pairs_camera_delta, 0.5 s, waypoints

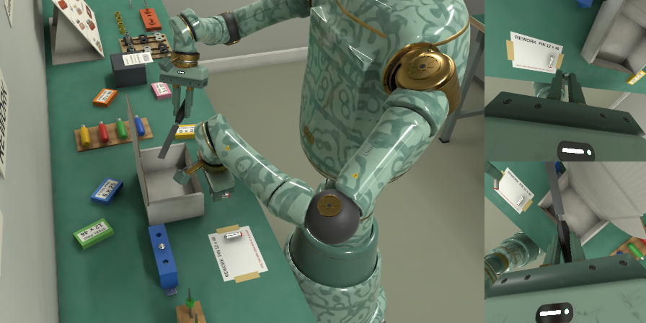R -153 -126 1276, -10 92 38, -97 -18 17, 18. L -62 74 1163, -5 59 81, -37 -76 53, 13. Base. Camera 984, 3 -76 -65

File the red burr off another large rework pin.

R: position x=+1 y=+0 z=-1 rotation rx=+0.7 ry=-0.2 rz=+0.3 grip=-18 | L: position x=-56 y=-134 z=+6 rotation rx=+4.7 ry=-20.3 rz=+14.3 grip=-13 | base forward=+0 left=+0 turn_left=+0.0
